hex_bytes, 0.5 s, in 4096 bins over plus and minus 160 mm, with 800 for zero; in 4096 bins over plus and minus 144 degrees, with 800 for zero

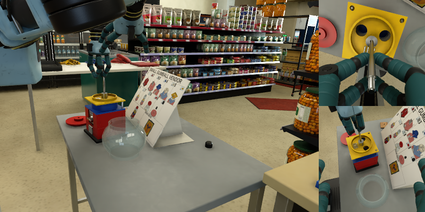R -109 36 755, -23 66 71, 95 0 30, 112, tips 19 -70 129, 19 69 130, -19 69 130, -19 -70 129. L -238 163 939, 0 100 0, 76 0 -66, 1, tips 19 8 130, 19 -9 130, -19 -5 130, -19 4 130. Base. Camera 432, 1 30 96, 100 -3 0

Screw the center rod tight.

8037FF80380080080000080080080080080080080080080080080080088E71B8038027FDB6BFFF800800800800800800800800800800800800800800800
